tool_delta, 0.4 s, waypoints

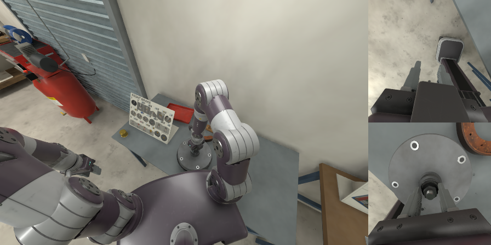R 73 761 342, -1 100 1, 83 0 55, 39. L -430 606 152, 0 100 1, 98 0 19, 40. Base. Camera 925, 0 81 59, 100 0 0

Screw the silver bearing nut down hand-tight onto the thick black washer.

R502499500500501464502 L501499501500500500500 B500500500
